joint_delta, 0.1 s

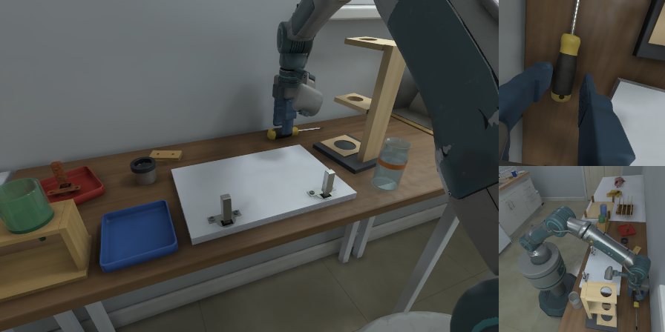R joints 22 50 67 0 62 -102, 673 -261 39, 1 0 -100, -98 17 -1, 42. Torso joints 55. Base. Camera 88 210 378, 73 -43 -53, -50 -86 1

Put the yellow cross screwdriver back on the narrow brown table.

R494442559499468507506 B500500500
